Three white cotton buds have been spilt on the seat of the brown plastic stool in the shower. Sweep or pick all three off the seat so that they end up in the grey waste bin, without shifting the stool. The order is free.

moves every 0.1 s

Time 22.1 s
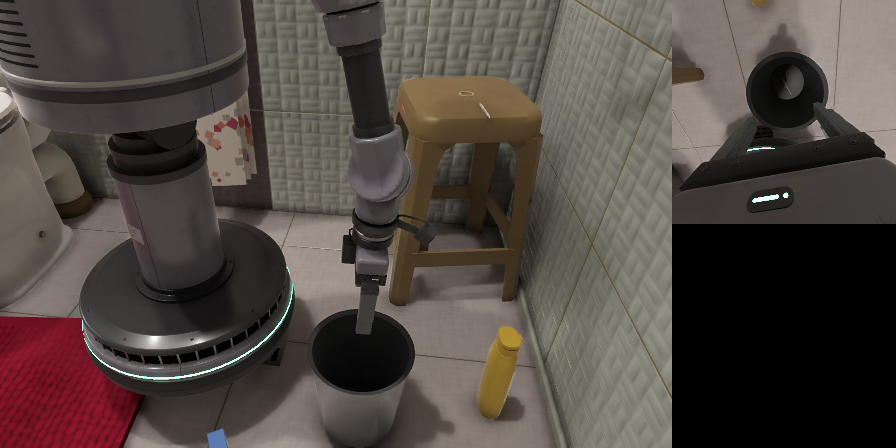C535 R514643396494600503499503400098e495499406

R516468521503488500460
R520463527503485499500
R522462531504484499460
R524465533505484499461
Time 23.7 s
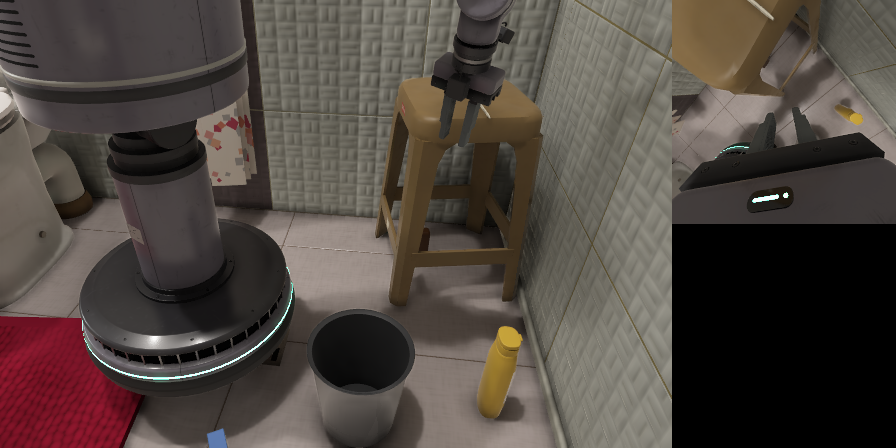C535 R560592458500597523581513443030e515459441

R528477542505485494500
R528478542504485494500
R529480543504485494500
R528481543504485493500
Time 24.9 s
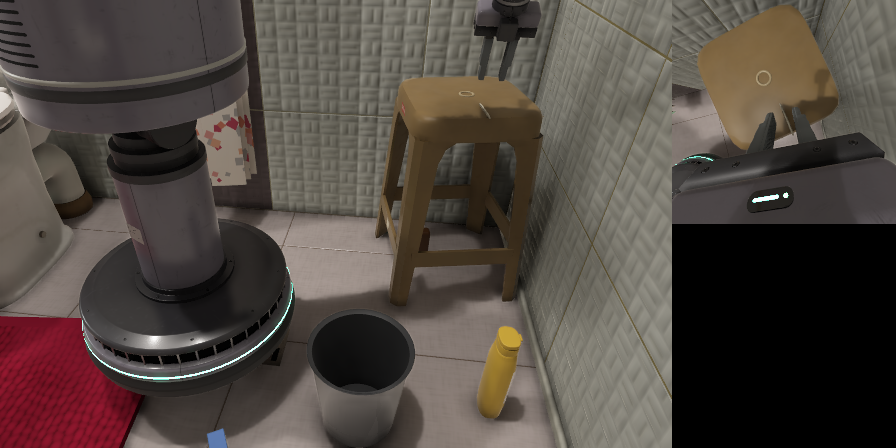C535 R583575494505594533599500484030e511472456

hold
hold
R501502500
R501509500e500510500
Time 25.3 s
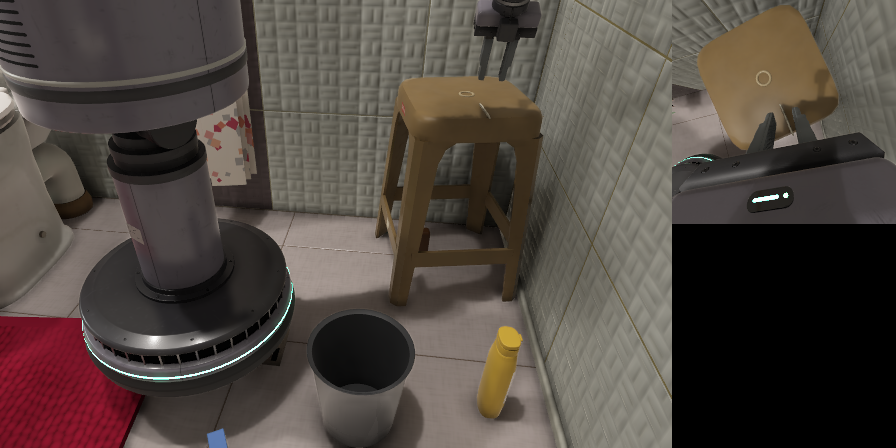C535 R583575494506594534599500484030e511473456

R500518500e501516500
R500523500e500521500
R500523500e500524500
R500522500e500522500
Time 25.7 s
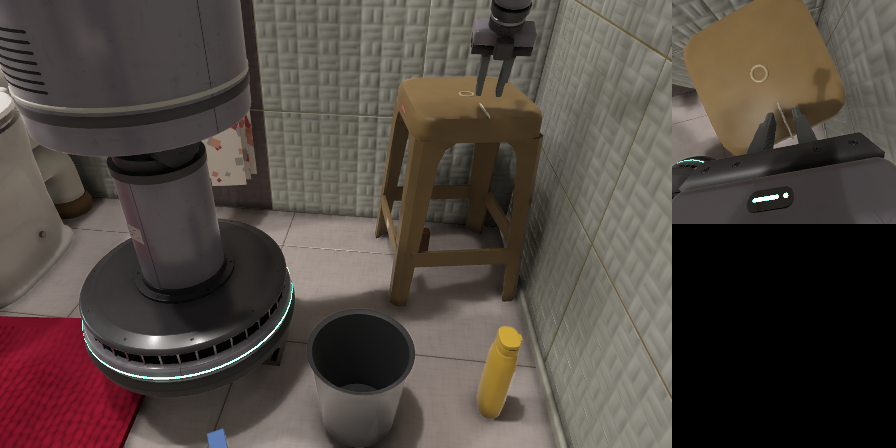C535 R583584494505594534599500484030e511482456

R500517500e500516500
R500508500e501508500
hold
hold
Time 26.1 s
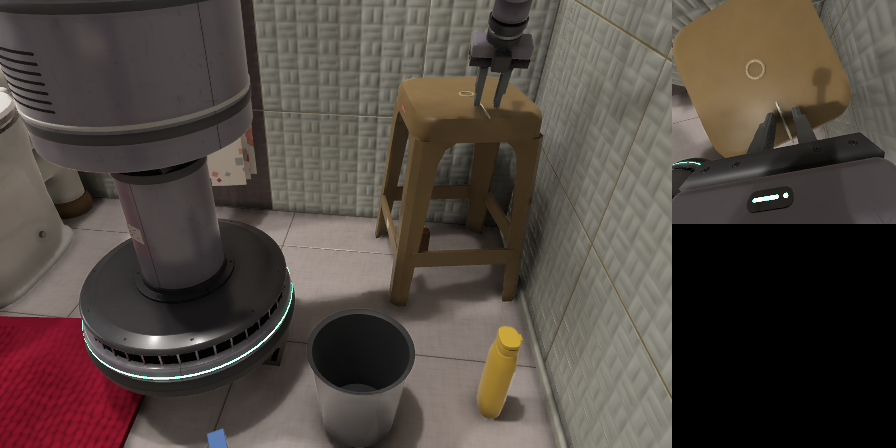C535 R583589494505594534599500484030e511486456

hold
hold
R500501500
R499503500500499500500
R498505499
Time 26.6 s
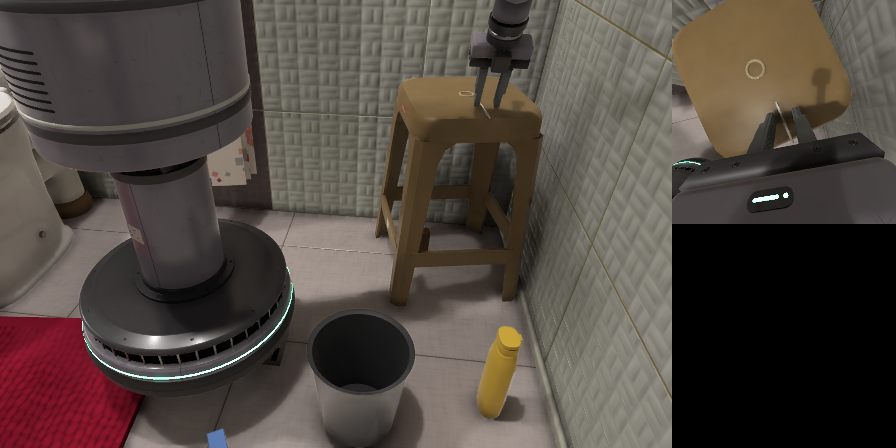C535 R583589494505594534599500485030e511487456

R498506498500499500500
R499505499500498500500
R500505500
R500505499
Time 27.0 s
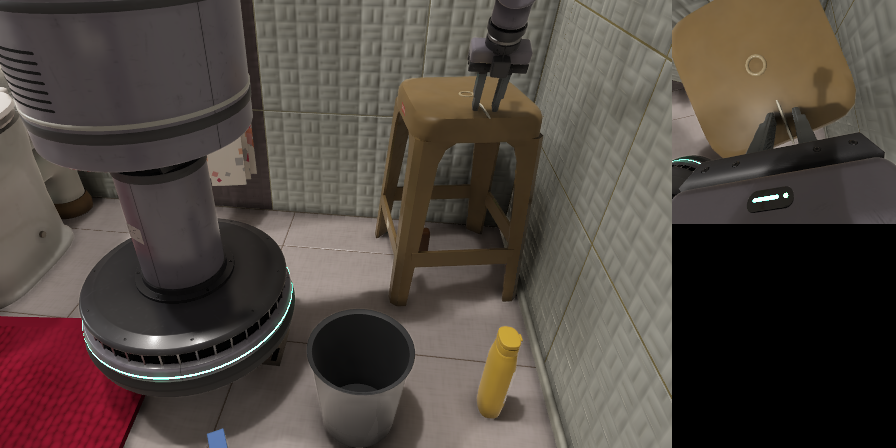C535 R583592494504594534599500487030e510491456

R500500500
hold
hold
hold
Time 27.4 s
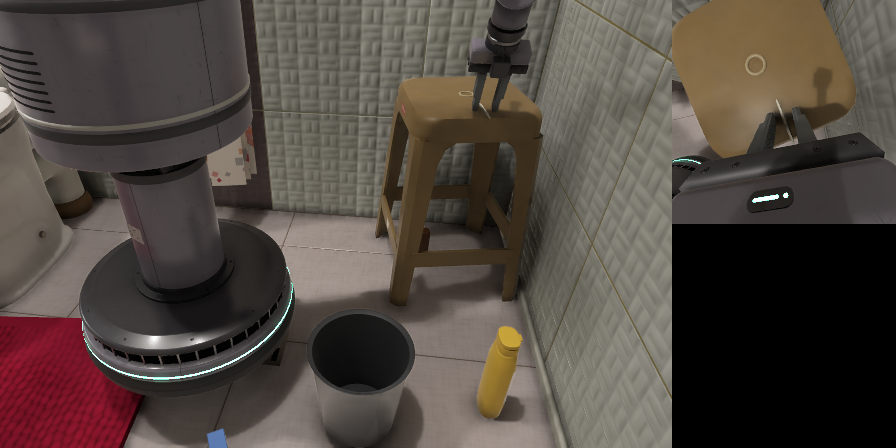C535 R583592494504594534599500486030e510491456

hold
hold
hold
R500500500500500500470
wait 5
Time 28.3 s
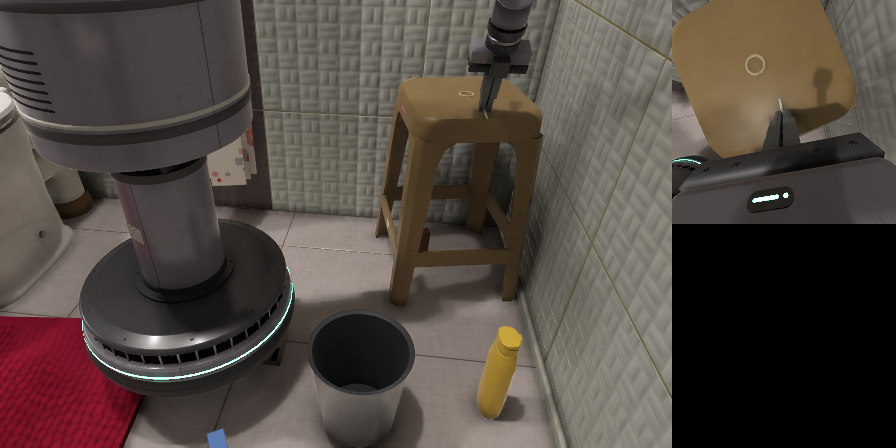C535 R583592494504594534599500486002e510491456

R500497500
R500486500
R500477499
R499482499
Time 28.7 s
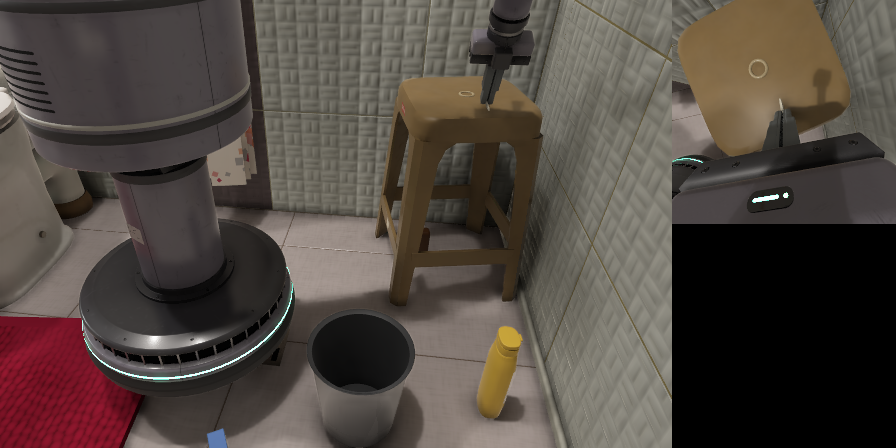C535 R583586493505594534599500486002e512482456

hold
hold
hold
R493499489499501501500
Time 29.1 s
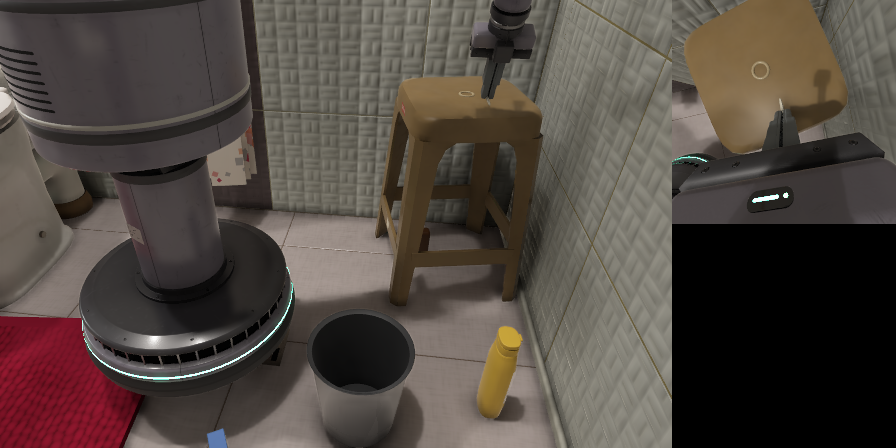C535 R583584493504594534599500486002e512480456

R484498477499502502500
R477497466498503503500
R472499460496503504500
R470503457495502505500
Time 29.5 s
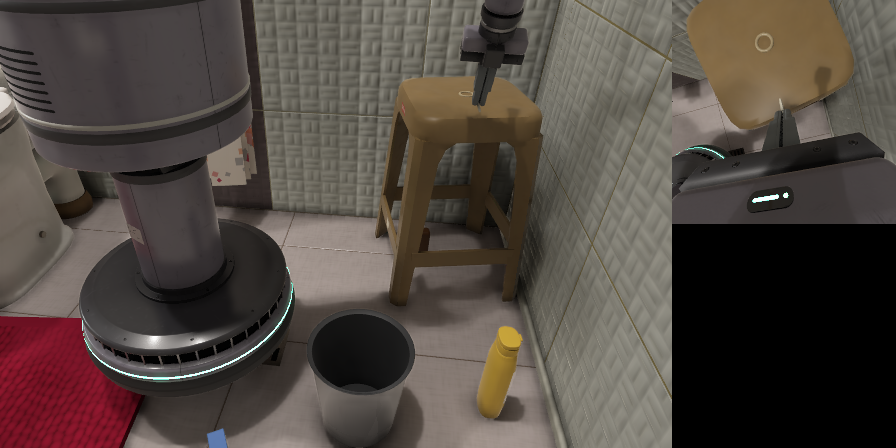C535 R573584480503595531598503482002e514464450

R470508456495502505500
R471513457495503505500
R471516458495503505500
R472520459495502504500
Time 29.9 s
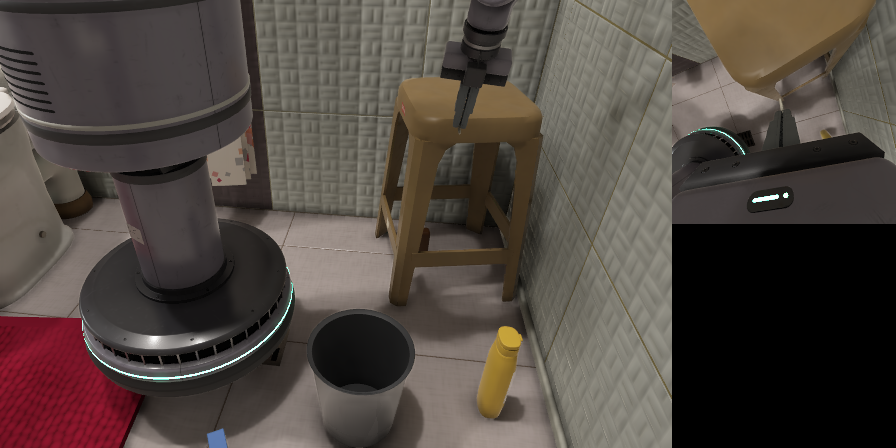C535 R560589461498597525597508477002e514459442

R472523460494502503500
R473525462494503503500
R474527463495503503500
R475530464495502502500
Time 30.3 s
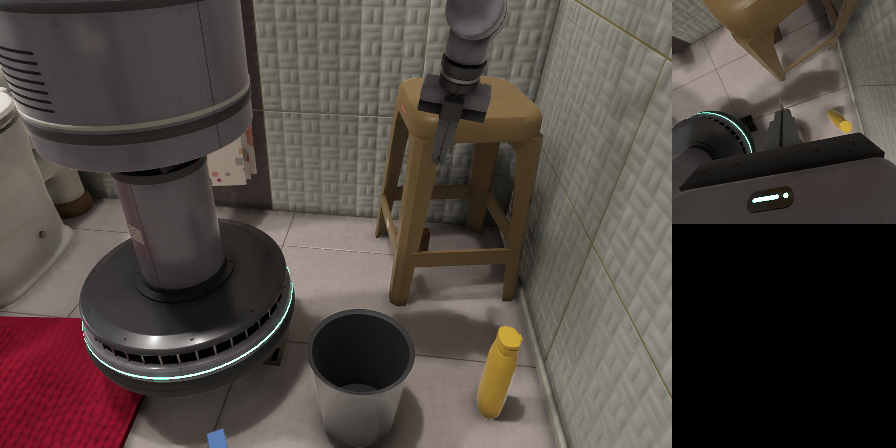C535 R548600443494598518596511473002e514463433

R476530465495502501500
R475532466495502501500
R476534466495502501500
R477535467496502501500
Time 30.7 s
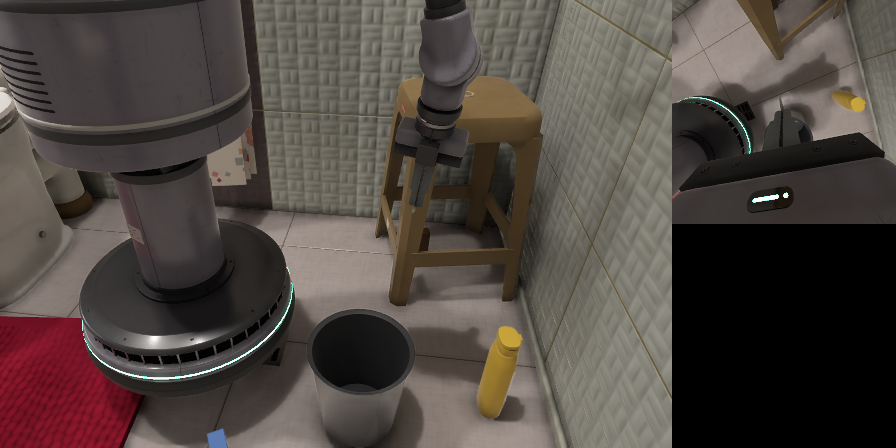C535 R537614428493599513595511469002e514472424

R477535469496502501500
R478536470496502500500
R479538470496502499500
R480539470496502499500
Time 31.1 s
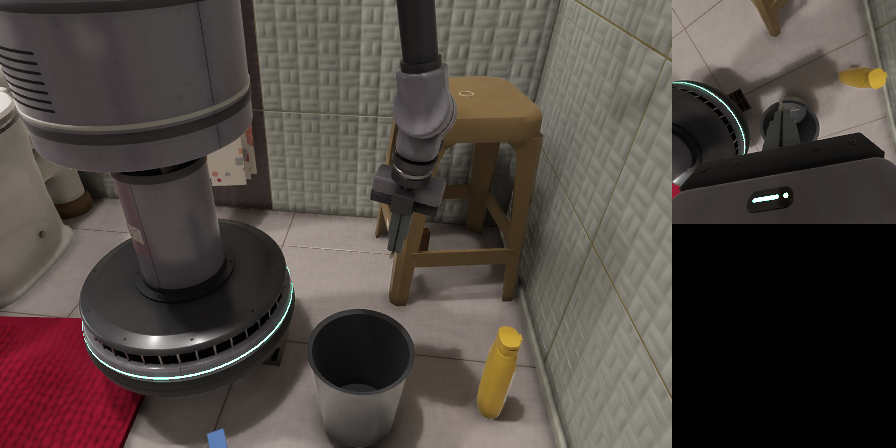C535 R527630415492599509593510466002e510486415

R480539471497502500500
R481540472497502500500
R481540473497502499500
R482538475497501498500
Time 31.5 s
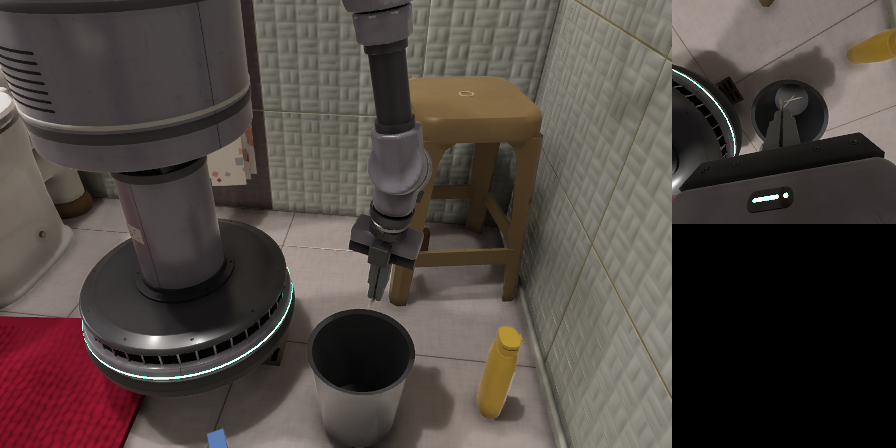C535 R518647403492600506592509463002e501504408

R485535478497501499500
R489526484497501499500
R493516490498501499540
R498509494499500499540
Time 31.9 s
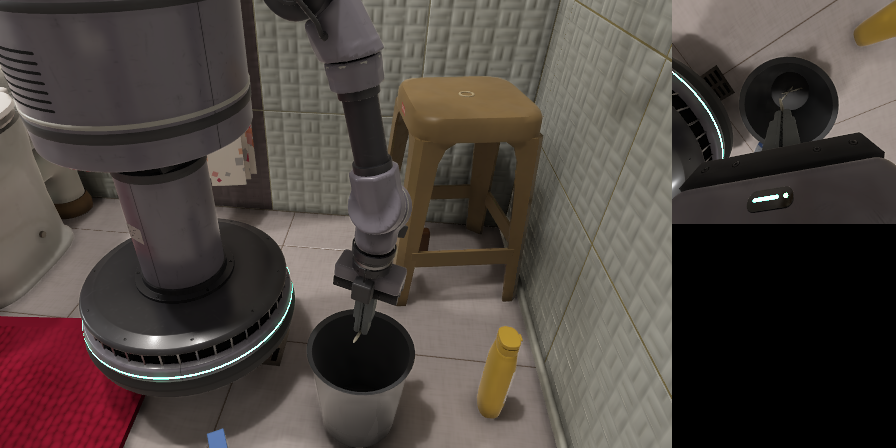C535 R513659396493600504592508461002e493516406

R500504498499500500540
R500501500499500500540
R500501500499500500540
R500501500500500500540
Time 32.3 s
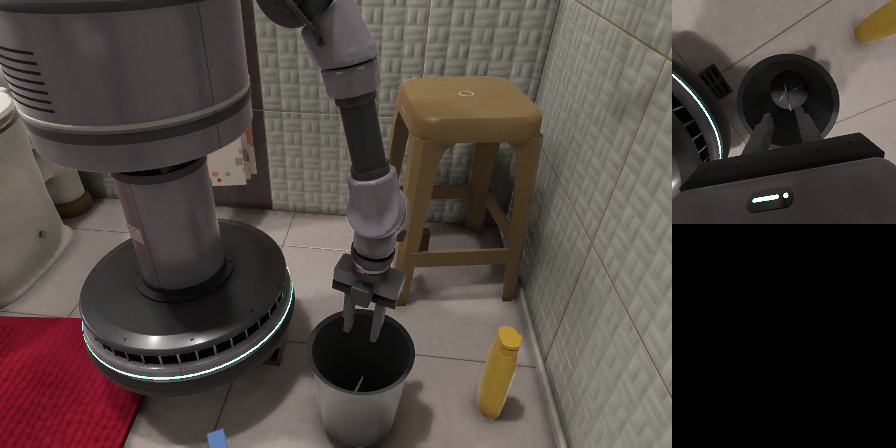C535 R513660395494600503592507461042e492517406

R500500500500500500540
R500500500500500500540
R500500500500500500540
R500500500500500500540
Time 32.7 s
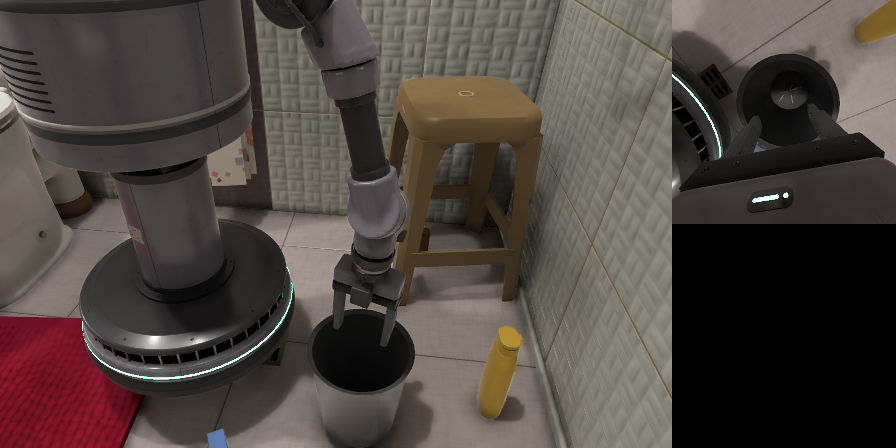C535 R513660395494600503592507461082e492517406

R500500500500500500528
hold
hold
hold
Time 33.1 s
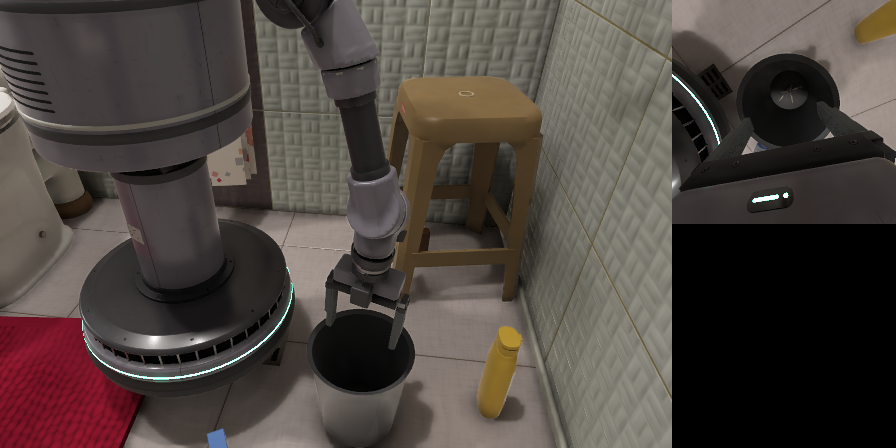C535 R513660395494600503592507461110e492517406

hold
R500488500
R500476500501500501500
R500466500501500502500
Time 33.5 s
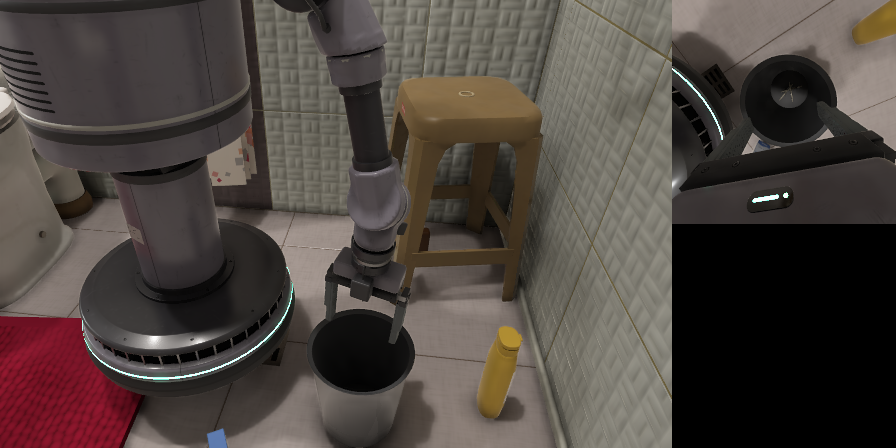C535 R513655395493600503592507461110e496511404

R500459500501500503500
R500458500501500503500
R500462500501500503500
R500472500
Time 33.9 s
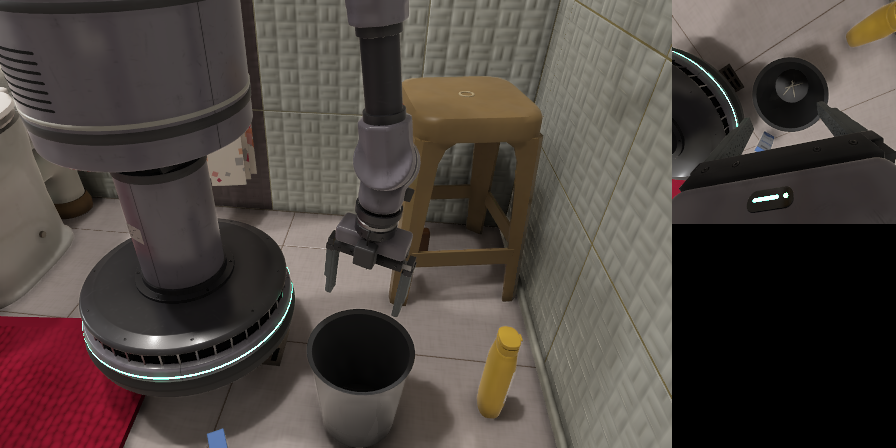C535 R513637395490599504592510461110e503492401

R500482500501500502500
R500492500
R500498500
hold
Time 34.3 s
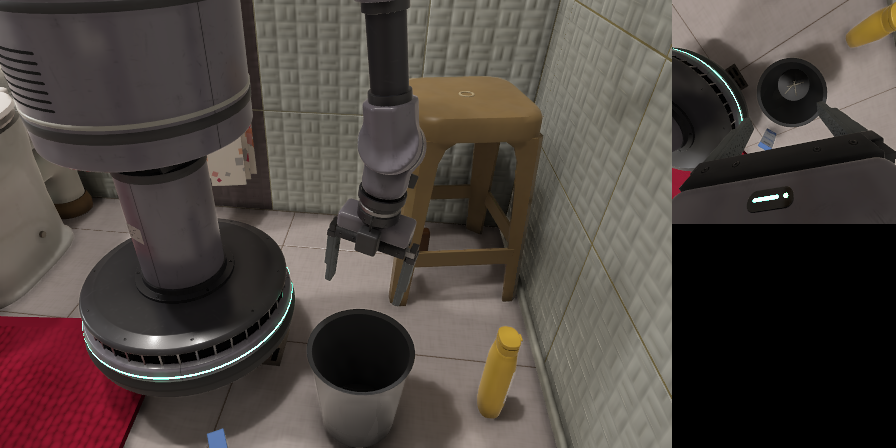C535 R513632395489599505592512461110e504487400

hold
hold
hold
hold
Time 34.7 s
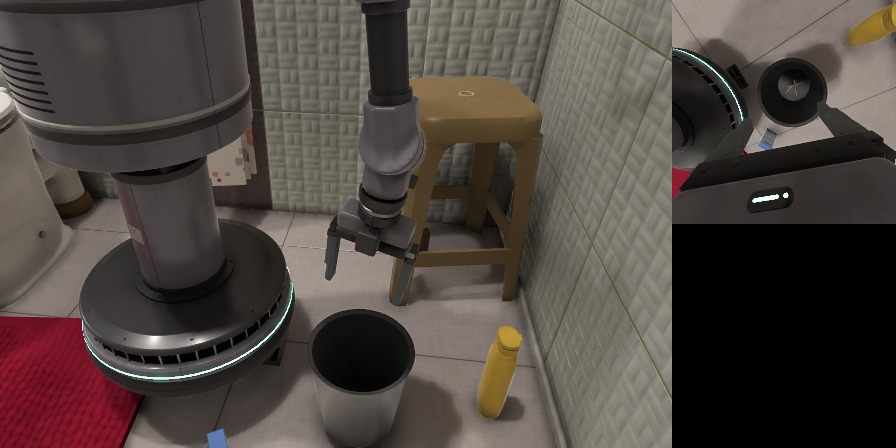C535 R513632395489599505591512461110e504487400

hold
hold
hold
hold
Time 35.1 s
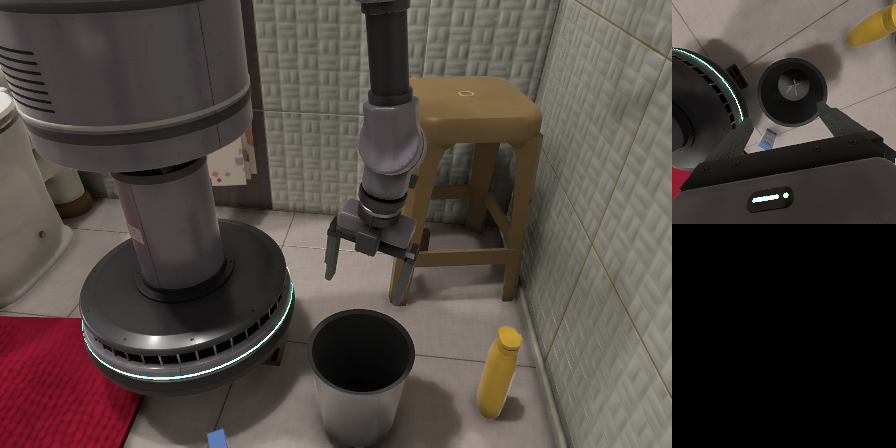C535 R513632395489599505591512461110e504487400

done
